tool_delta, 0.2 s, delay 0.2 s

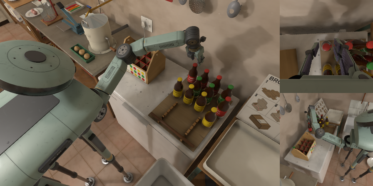R 289 723 760, 31 91 28, 67 0 -74, 46. Base. Camera 945, -7 81 59, 100 8 0

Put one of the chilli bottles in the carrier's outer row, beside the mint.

R490499522500500500500 B500500500
